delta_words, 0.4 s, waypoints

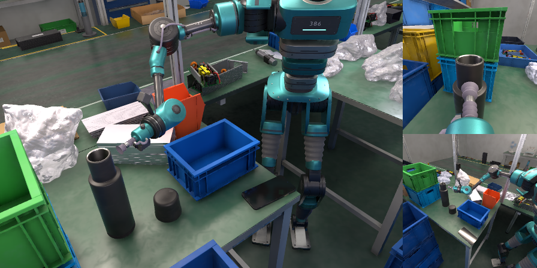R -220 456 587, -61 3 -79, -78 -24 58, 0. Camera 1447, -3 58 81, 100 5 0

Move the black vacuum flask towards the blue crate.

R left 17 down 1 near 21 tipaway 0
